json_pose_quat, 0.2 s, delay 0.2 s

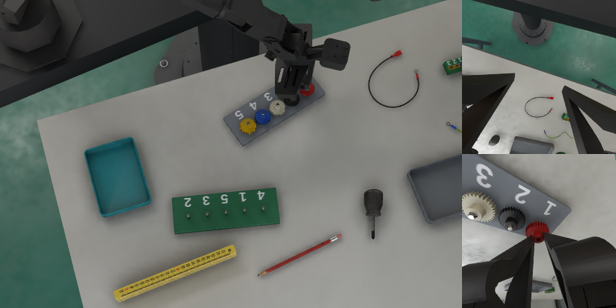R 425 -20 41, 23 29 -93, -78 62 0, 13. L 313 111 172, -5 1 -100, 5 100 1, 66. Camera 951 -413 1416, -31 13 -94, 42 91 -1
{"right": {"position": [0.425, -0.020, 0.041], "rotation": [0.169, -0.426, 0.885, 0.083], "gripper": 0.013}, "left": {"position": [0.313, 0.111, 0.172], "rotation": [0.027, -0.025, -0.999, -0.006], "gripper": 0.066}}

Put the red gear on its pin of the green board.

{"right": {"position": [0.426, -0.019, 0.062], "rotation": [0.169, -0.427, 0.884, 0.084], "gripper": 0.003}, "left": {"rotation": [0.027, -0.026, -0.999, -0.005]}}
